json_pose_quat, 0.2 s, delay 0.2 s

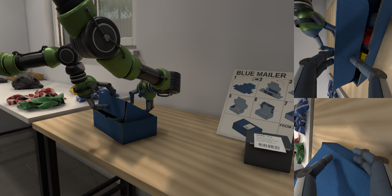R 586 43 93, 4 64 -76, 41 -71 -58, 50, tips 0 -34 146, 12 33 147, -12 33 147. L 442 43 140, 82 2 -58, -57 -2 -82, 37, tips 0 26 144, 12 -28 146, -12 -28 146. Base. Camera 77 -726 330, 58 79 -21, 81 -59 1
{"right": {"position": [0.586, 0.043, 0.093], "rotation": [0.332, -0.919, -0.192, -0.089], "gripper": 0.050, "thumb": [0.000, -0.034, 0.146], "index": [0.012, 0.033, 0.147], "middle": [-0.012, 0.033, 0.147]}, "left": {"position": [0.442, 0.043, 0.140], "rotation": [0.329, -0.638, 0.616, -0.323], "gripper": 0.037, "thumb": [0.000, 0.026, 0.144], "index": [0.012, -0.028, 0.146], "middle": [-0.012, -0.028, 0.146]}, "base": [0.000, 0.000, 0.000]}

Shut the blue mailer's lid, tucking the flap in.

{"right": {"position": [0.586, 0.043, 0.092], "rotation": [0.332, -0.919, -0.191, -0.089]}, "left": {"position": [0.431, 0.041, 0.120], "rotation": [0.325, -0.640, 0.620, -0.318], "gripper": 0.036, "thumb": [0.000, 0.026, 0.145], "index": [0.012, -0.027, 0.147], "middle": [-0.012, -0.027, 0.146]}}
